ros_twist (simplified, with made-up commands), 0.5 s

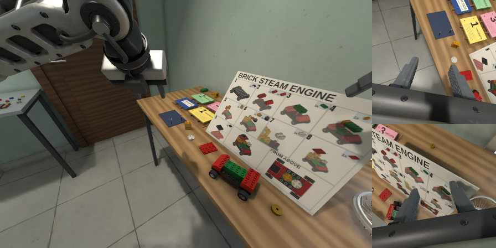R 408 -331 1045, 57 -7 -82, -12 -99 0, 56. L 443 144 1006, 63 9 -77, 14 -99 0, 56. Base. Camera 128 10 1132, 82 9 -57, 11 -99 0

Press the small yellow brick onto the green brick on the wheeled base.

right_twist: {linear: {x: 0.017, y: -0.200, z: 0.056}, angular: {x: 0.00, y: 0.00, z: -0.71}}
right_gripper: {position: 0.056}
left_twist: {linear: {x: 0.000, y: 0.000, z: 0.000}, angular: {x: 0.00, y: 0.00, z: 0.00}}
left_gripper: {position: 0.056}
cmd_vel: {linear: {x: 0.000, y: 0.000}, angular: {z: 0.000}}
